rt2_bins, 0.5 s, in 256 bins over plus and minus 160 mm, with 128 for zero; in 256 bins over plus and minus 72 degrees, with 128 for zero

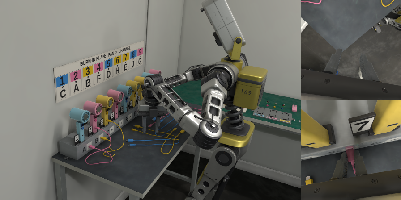R 559 -52 44, 50 2 -86, 3 -100 0, 16. L 231 435 232, 0 0 -100, -80 -61 0, 42. Base. Camera -254 1376 808, 43 -82 -39, -87 -49 6

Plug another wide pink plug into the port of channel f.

0 123 128 128 128 128 128 254 128 128 128 128 128 128 158 128 128 128
